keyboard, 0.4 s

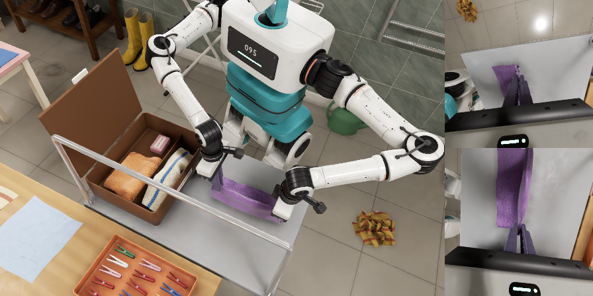R 23 980 593, 13 99 -4, -44 2 -90, 9. L 212 981 498, -3 99 16, -44 13 -89, 6. Base. Camera 1066, 3 79 61, 100 -4 0

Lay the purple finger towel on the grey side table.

R> a18 f36 s35 k5 x3 L> a17 f35 s35 k3 j1 x1
